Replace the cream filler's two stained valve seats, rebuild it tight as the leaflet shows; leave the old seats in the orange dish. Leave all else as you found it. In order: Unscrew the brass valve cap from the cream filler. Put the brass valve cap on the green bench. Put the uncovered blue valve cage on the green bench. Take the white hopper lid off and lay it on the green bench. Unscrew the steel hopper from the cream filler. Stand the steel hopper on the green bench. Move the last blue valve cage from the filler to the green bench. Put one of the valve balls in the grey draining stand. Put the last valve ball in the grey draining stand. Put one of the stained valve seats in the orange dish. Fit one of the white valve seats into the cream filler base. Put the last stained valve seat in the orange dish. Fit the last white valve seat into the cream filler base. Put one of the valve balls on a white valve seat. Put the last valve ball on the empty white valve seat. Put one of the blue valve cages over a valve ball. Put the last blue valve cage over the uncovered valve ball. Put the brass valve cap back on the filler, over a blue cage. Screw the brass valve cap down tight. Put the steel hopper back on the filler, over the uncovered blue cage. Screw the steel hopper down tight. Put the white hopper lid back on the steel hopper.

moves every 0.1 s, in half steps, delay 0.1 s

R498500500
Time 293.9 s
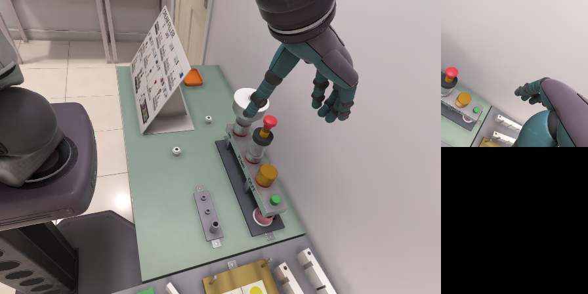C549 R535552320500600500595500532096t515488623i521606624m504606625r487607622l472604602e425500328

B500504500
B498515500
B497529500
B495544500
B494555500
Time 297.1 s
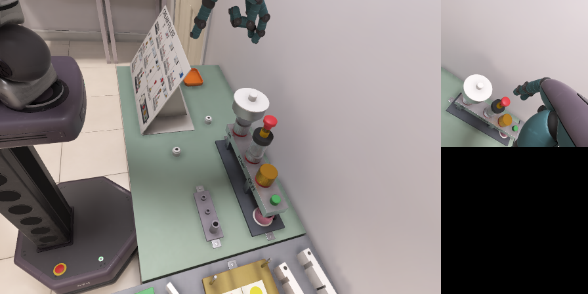C549 R513552368500600500595500532096t515489623i524603625m506604625r490540568l479539561e403500375

R556532476500518500500t500513500i500489500m500488500r500500499
R582548467500524500500t500509501i500498500m500495500r500500499
R597562460500530500500t500503500i500498500
R604574457500534498500t500513500i500494500m500494500
R604584457500536498500t501530496i499485499m500485498r500500497l500500498
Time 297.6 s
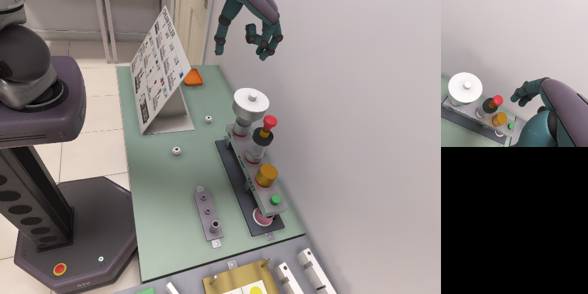C549 R526560363499600500598501519071t515505625i524589626m506591625r490540566l479539559e416500373

R600590456500536498500t500503500i500498500m500497500r500500501l500499500
R600592456500536498500t500490500i500505500m500503500r500500501
R598594456500536500500l500500501
R598592458498536500500
R594588459498534500500
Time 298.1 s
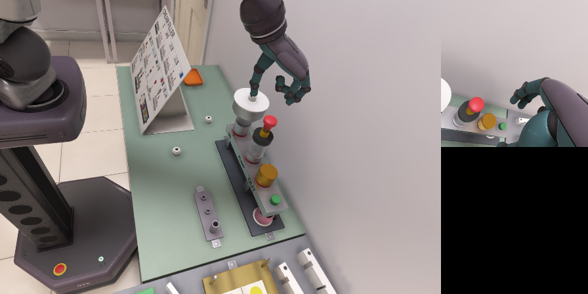C549 R546577354499600501600501496066t515507625i524588626m506588625r490540566l479539559e437505371

R581576463498530498500
R563558471498524498500t500499500
R540538481
hold
hold
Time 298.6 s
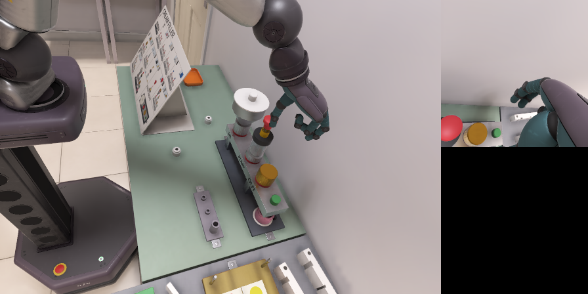C549 R560590349500600500598500479068t515505624i524588625m506588625r490540566l479539559e450511372

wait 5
R496498499
hold
hold
hold
hold
R498504500
R498516500e500518500
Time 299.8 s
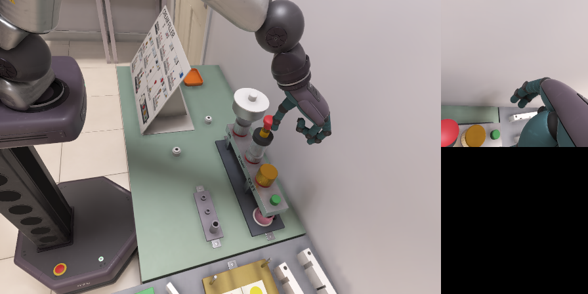C549 R560590348500600500598500478068t515505624i524588625m506588625r490540566l479539559e451511372

R498532500e500536500
R496552499e500552500
R498566500e502560500
R498568500e504562501
R498566500e504562501
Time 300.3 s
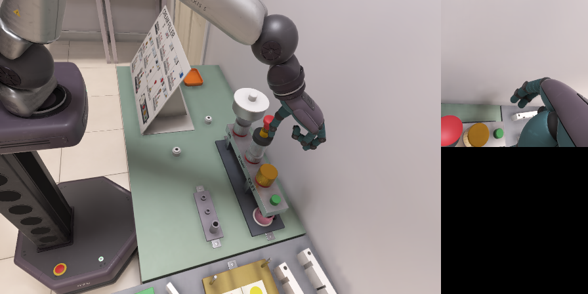C549 R560598348500600500598500478068t515505624i524588625m506588625r490540566l479539559e451520372

R498560500e502560500
R496556499e500558500
R496556499e500558500
R498556500e500558500
R498556500e502558500
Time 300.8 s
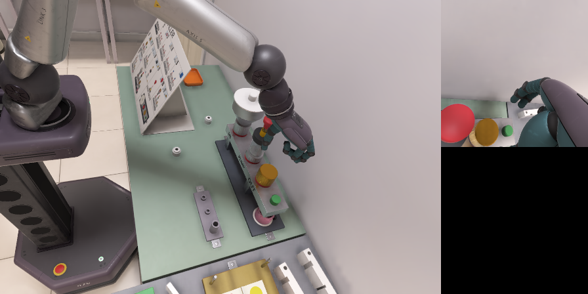C549 R560610348500600500598500478068t515505624i524588625m506588625r490540566l479539559e451531372

R498554500e502558500
R498550500e500558500
R498538500e496552499
R498522500e498536500
hold
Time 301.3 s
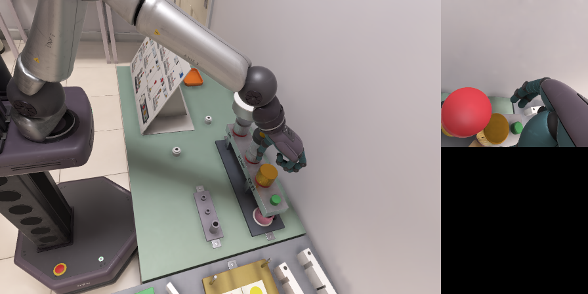C549 R560620348500600500598500478068t515505624i524588625m506588625r490540566l479539559e451541372

hold
hold
R498502500500504500500
R498510502502516500500
R498518502502530500500
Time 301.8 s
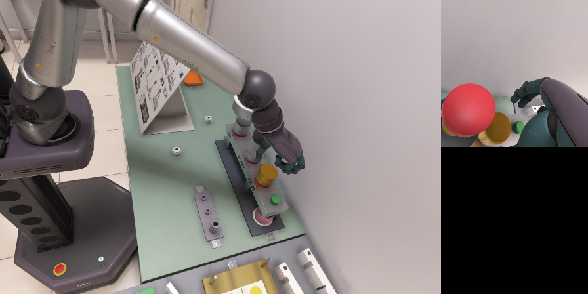C549 R560621348500600500597500476068t515505624i524588625m506588625r490540566l479539559e451542372

R497524504500542500500
R498528502500550500500
R498534502498552500500
R498538502500554500500
R498542500500552500500
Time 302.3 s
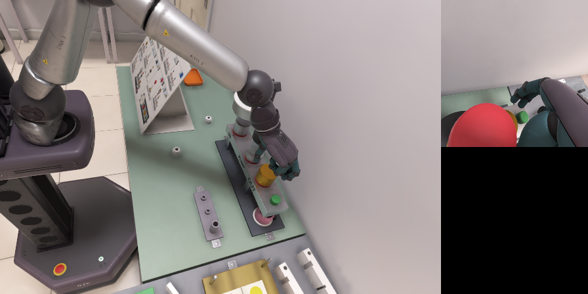C549 R560627349499600501585501448068t515505624i524588625m506588625r490540566l479539559e455545383

R498540500500548500500t500506500i500495500m500494500
R498528500498534500500t500512500i500488500m500488500
Rm500488500
Rt500511500i500488500m500488500
Rt500510500i500499500m501500500
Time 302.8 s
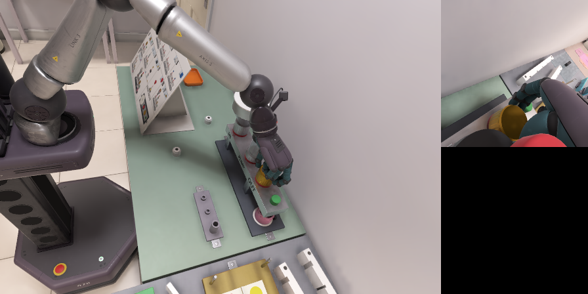C549 R560632349500600500572500431047t515515625i524578626m506577625r490540566l479539559e459549391

Rt500508499i499496499m500496499r500500499l500500499
Rt501518496i499491498m500491497r500500497l500500497
Rt502526493i498485497m499485496l501500497
Rr500500497
Rt503528493i498483497m500484496r500500497l501501498
Rm500484496l501501498
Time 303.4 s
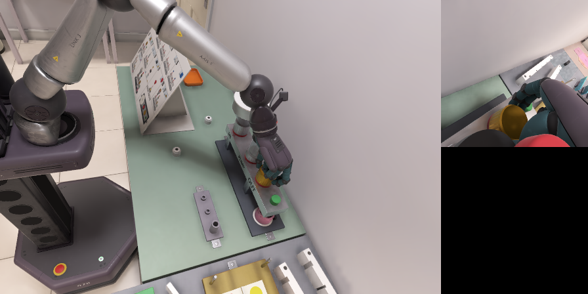C549 R560632349500600500572500431044t515517624i524577625m506577625r490540562l479540556e459549391

R498500498500494500500r500500497l500500498
R498502500502464500500r500500497l500500498
R498502500502428500500
R498502500502400500500r500501497l500501498
R498502500500388498500
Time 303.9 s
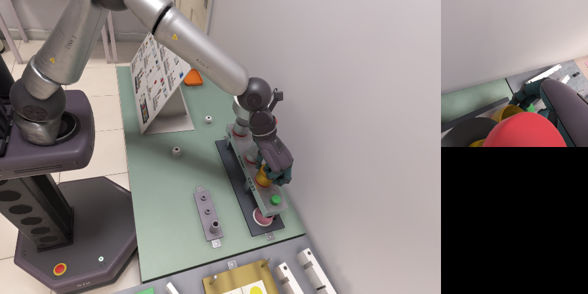C549 R560632349499600501588501453044t516517624i524576625m506576625r490540559l479540553e456546381

R498502500500382498500
R498502502500376498500t500529493i499484497r500501499l500501499
R498500500500368498500
R498500500503358496500
R498500500505348497500r499501499
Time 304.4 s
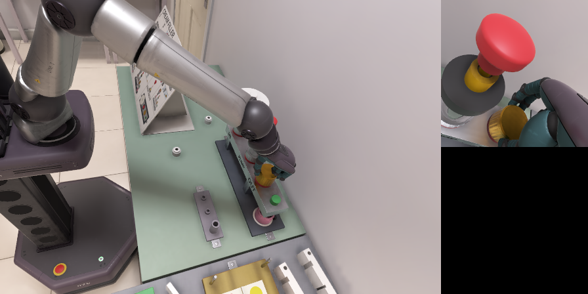C549 R560632349498600499595502532044t515517624i524576625m506576625r490542557l478542551e454548350

R498500500505344497500
R498500498505344497500
R496500497504358499500
R496500497502378498500t501523495i498490498m500490497
R496500497502412500500t499508499i499496499m500497499
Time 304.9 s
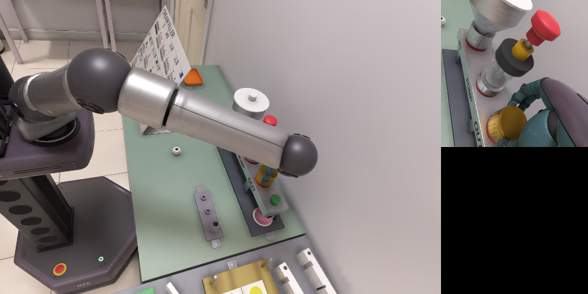C549 R560632349500600500528500596044t516516625i524575625m506575625r490542556l478542551e469570335

R496500497502452500500t499499500i500501500m500501500
R496500499502510500500t499497500i500503500m500503500
R498500500500562500500t499495500i500504500m500505500
R496498499500608500500t499491500i500510500m500511500r500500503l501498502
R496498501500634500500t499494500i500508500m500508500r500499504l500499503
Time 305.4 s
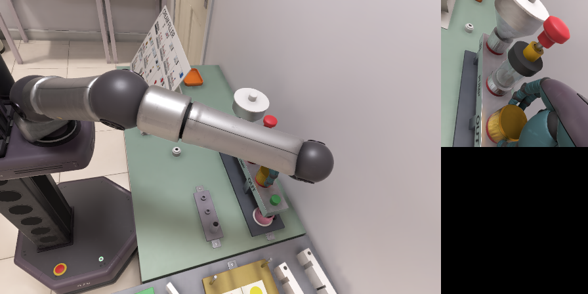C549 R560632349500600500533500594056t515510625i524581625m506581625r490542557l478541552e468569335

R496498501500650500500t500497500i500505500r500498507l501498506
R496500499500654500500
R496500497498650498500t500501500r500500504l500500503
R496498497498644498500r500500502l500500502
R496496499499636496500r500500502l500500502
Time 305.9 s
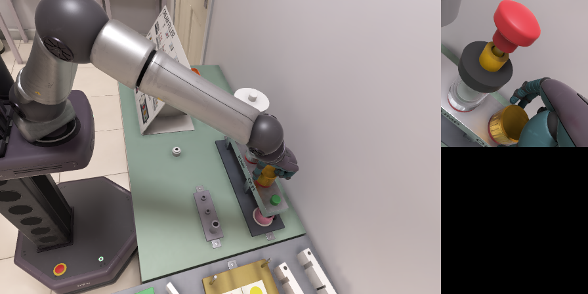C549 R560633349498600500596502527063t515508625i524586625m506586625r490541564l478540558e454548351

R498494500499630496500
R498492500499624496500
R500490500498616498500r500500501
R502488500496606497500t500505500i499494500m501494500
R502488500496580497500t500511500i499488500m501488500
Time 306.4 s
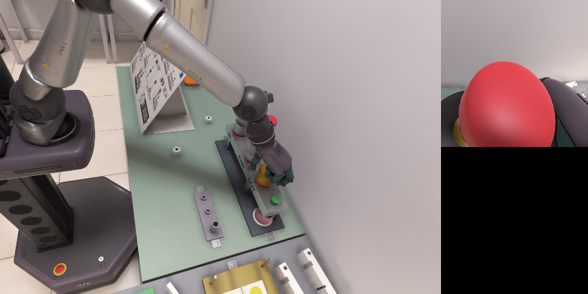C549 R559633349499600502586502449062t515509625i524585625m506585625r490540566l478539559e456546381

R502490500496546497500t500511500i500488500m500488500
R500494500498490498500t500510500i500489500m500489500
R498496500498440500500t500503499i500498499m500498499
R496498499500402500500t501514498i499494499m500493498r500500498l501500498
R496498501498386500500t502525494i498489498m499489496r500500497
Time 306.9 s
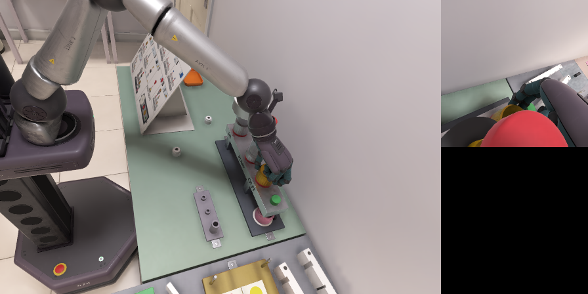C549 R560633349499600501588501453046t515516625i524577625m507577625r490540566l478539559e456546380

R498496500498378498500t502527494i498486498m499486496l501500497
R500496500501372496500t501528493i499483497m500483495r500500497
R500494500501364496500i499483497r500500497l501500498
R500494500503356496500l501500498
R498492500503348496500m499484496r500500497l500500498
